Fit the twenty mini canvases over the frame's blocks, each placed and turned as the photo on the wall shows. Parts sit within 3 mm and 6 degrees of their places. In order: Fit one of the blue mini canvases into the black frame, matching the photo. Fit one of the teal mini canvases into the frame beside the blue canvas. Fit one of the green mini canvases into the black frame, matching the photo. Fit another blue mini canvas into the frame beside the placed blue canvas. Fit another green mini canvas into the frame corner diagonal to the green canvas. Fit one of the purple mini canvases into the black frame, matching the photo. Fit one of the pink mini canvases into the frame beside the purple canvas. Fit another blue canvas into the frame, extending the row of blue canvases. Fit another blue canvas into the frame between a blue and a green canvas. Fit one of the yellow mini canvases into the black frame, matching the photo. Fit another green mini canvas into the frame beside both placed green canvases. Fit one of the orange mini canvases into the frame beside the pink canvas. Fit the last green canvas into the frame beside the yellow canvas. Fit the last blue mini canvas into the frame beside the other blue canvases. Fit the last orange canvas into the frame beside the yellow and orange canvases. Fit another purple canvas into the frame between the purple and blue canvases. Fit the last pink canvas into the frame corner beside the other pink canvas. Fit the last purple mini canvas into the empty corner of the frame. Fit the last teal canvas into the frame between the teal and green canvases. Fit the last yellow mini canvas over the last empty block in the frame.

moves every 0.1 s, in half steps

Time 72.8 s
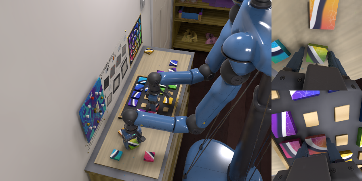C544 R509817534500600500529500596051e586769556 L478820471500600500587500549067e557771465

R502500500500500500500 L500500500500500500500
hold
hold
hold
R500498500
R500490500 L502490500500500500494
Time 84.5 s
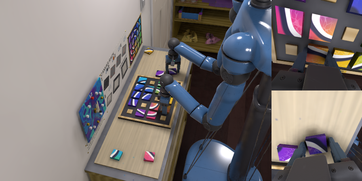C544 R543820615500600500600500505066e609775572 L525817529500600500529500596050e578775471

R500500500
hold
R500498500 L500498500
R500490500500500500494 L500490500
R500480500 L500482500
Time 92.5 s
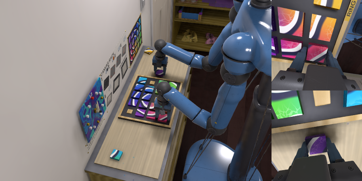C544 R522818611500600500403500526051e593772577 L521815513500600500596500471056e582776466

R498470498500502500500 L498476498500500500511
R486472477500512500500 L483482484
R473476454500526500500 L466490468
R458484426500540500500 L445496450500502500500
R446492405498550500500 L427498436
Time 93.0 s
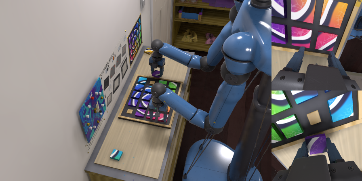C544 R516811601500600500410500544051e590771575 L514811506500600500596500470067e579776467

R439498398498554500500 L421498429500502500500
R437500397500556500500 L421500429500502500500
R439498398500558500500 L421500429500502500500
R441498398498558502500 L421498429500502502500
R439500398498556502500 L421498429500504502500
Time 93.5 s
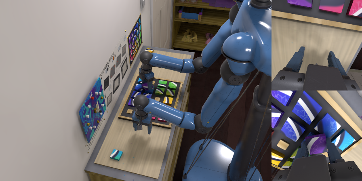C544 R498811570500600500449500586051e578766568 L489811485500600501595500468067e566774467

R439500398500556500500 L421500429
R439498398500556500500 L421500429498502502500
R439498398500556502500 L421500429498502502500
R441498398500558502500 L420498431500502500500
R443498400498556502500 L424498431500502500500
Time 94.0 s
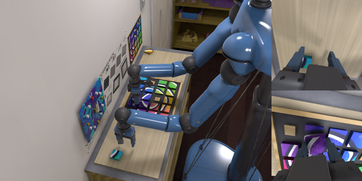C544 R483811545501600501495499600051e561755556 L470811467501600501594500466067e548767464

R449498412498548502500 L433498439
R458500428500540502500 L445498450500502502500
R471498451500528502500 L462498466
R481498472498518502500 L477498481
R492498488 L491498492
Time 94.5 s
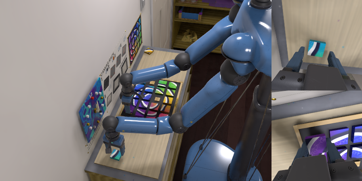C544 R472811527500600500529500596051e549741547 L456811455500600501594500465067e536760459

R498498498500502500500
hold
hold
R502510500 L500514500
R502522500 L500530500
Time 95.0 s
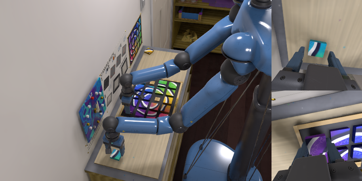C544 R472812527500600500529500596051e549741547 L456812455500600500594500465067e536760459

R500524500 L502536500
R500520500 L500532500
R500514500 L500524500
R500508500500500500510 L500514500500502500479
R500502500500500500506
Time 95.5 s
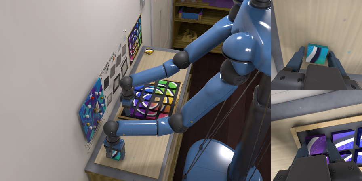C544 R472817527500600500529500596051e547738547 L456820455500600500593500464067e536760459

hold
hold
L502500500
hold
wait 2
L500498500500500500494
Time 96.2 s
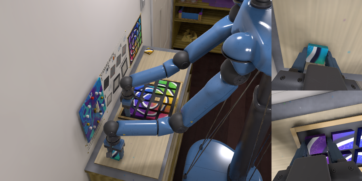C544 R472817527500600500529500596057e547738547 L456820455500600500593500464051e536760459

R500492500 L500490500
R500482500 L500480500
R500476500 L500472500
R503474505500500500511 L501470504500498500500
R507480526500502500500 L511472525500490500500
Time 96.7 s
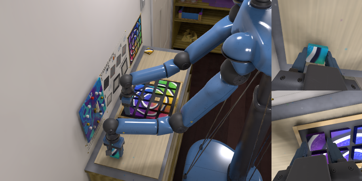C544 R472812527500600500529500596057e549741547 L456815455500600500594500465050e536760459

R513490556502504502500 L520476551500482500500
R520494592502506502500 L532484582498472500500
R526496620502508502500 L541492607498462500500
R528498630502510502500 L546496616500460500500
R528500630502510502500 L546498616502460500500
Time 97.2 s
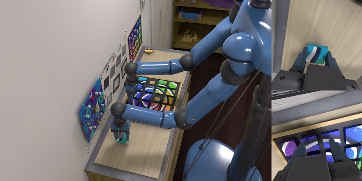C544 R477811549498600501534500594068e559754560 L464811475500600499599500489050e544765468

R529500628504510503500 L546500614502458498500
R527500626504508503500 L544500613502458498500
R527500626504508503500 L544500615500458500500
R527500628502510502500 L544500615500460500500
R529500628502510502500 L544500615502460498500
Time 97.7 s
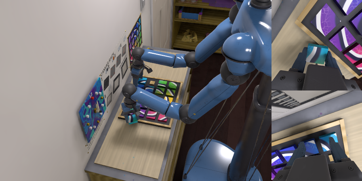C544 R486811588495600503543499590068e567760574 L477811510500600499595501531050e550767479

R529500628504508503500 L544500615502458498500
R529500628504508503500 L546500616500458500500
R527498626504510503500 L544498613500458500500
R527498626502510502500 L544498613502458500500
R527500626502508502500 L544498615502460500500
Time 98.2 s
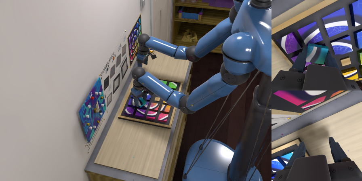C544 R494811624493600505551499586068e570759588 L490811542500600499576501565050e551763492

R527498628503508505500 L544500615502460500500
R527498628503510505500 L544500615502458500500
R529498628502510502500 L546498616500458500500
R528498624502508502500 L544498611500460498500
R524498609504508503500 L537498597502464500500
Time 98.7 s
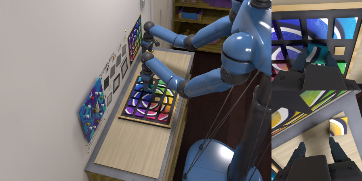C544 R501811659490599507558500582068e569750605 L502811573500600499545501589050e551753510

R520498590504506503500 L531498580502470500500
R512498562502504502500 L521498555502480500500
R507498536502504502500 L514498533502488500500
R505498515 L505500513500494500500
hold
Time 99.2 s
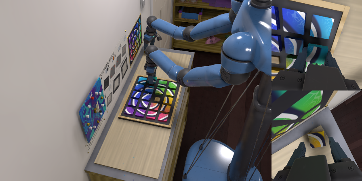C544 R505811675489599508561500579068e568743614 L508811587500600499529501596050e550745520

L500498500
hold
R500502500 L500500500
R498514500 L500510500
R498528500 L500520498
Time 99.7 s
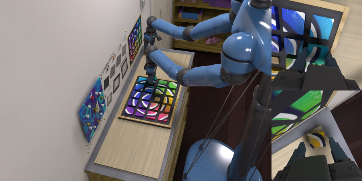C544 R505812675489599509561500579068e568743614 L508812587500600499529501596050e550745520

R500534498 L500522498
R500532500 L500520500
R500524500 L500514500
R500514500500500500479 L500510500502500500510
L500504500502500500506
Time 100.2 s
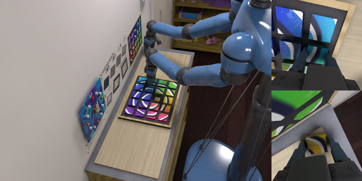C544 R505820674489599508561500579068e566740616 L508817587500600500529500596050e550744521

hold
hold
hold
hold
L500496500
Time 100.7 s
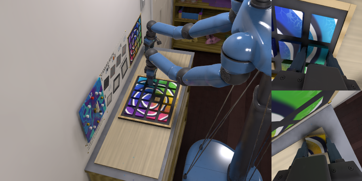C544 R504819674489599508561500579051e566740616 L508817587500600500529500596056e550744520

R500490500500500500494 L500490498
R500480500 L500482498
R500472500 L502476498
R501470494 L501472496500500500538
R503470474500506500500 L493472476
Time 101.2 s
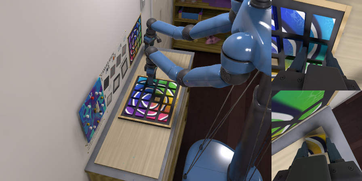C544 R504814674489599509561500579051e568742614 L508812587500600500529500596056e551746519

R505476446500514500500 L484472450
R508484414500524500500 L476478419
R508492389500532500500 L470486398
R511498378500534500500 L469494385
R511500378498534500500 L469498385
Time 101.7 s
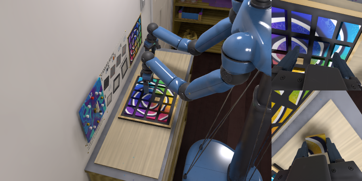C544 R506810650491599512577500563051e576759597 L501807565500600501529499596094e552758503

R511500378498534500500 L468500389
R511502380498534500500 L466502389
R509502379498534500500 L466502389
R509500379500534500500 L468500389
R509500377500534500500 L468500387
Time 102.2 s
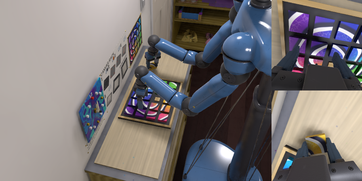C544 R509810617494599514594500535051e584768579 L491807534500600501529499596094e554766487

R511500380498534500500 L468500387
R511500380498532500500 L466500389
R511502380498532500500 L466500389
R511502380498534500500 L468500389
R509500379498534500500 L468500389
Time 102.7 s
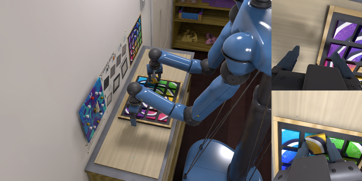C544 R512811584499599514600500504051e590771568 L482807503500600501529499596094e554769475

R509500379498534500500 L468500389
R510500382498532500500 L467500391
R509500396500528500500 L471500404
R506500413500524500500 L477500422
R504500440498518500500 L485498446
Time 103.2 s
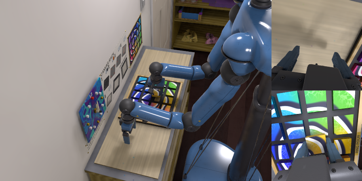C544 R514811555503599515597501476051e589771560 L474807476500600501529499596094e551769466

R503500464498510500500 L490498467
R501500486498504500500 L495498487
hold
hold
hold
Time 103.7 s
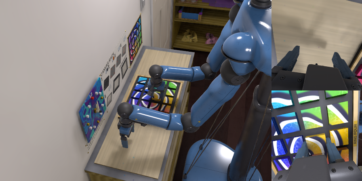C544 R514811550504599513596500471051e588770559 L472807471500600500529500596094e550768465

R500510498
R502520498
R502522500
R500520500
R500516500
